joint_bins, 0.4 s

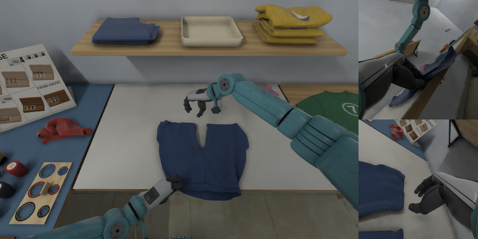R joints 65 17 -64 56 75 -49 -28, 610 -62 90, 3 5 -100, 57 82 6, 32, tips 15 23 125, 21 70 126, 4 71 126. L joints 13 37 -72 102 70 23 -46, 330 1 23, 48 -56 -67, -43 51 -74, 0, tips 15 -36 125, 21 -50 125, 5 -48 126. Torso joints 353. Base. Head 0 50. Camera 130 0 605, 65 0 -76, 0 -100 0

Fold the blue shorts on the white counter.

127 119 123 132 115 130 147 86 128 128 128 128 128 128 128 128 128 128 128 128 128 128 128 128 0 128 128 128 128 128 128 128 128 128 128 128 128 128 128 128
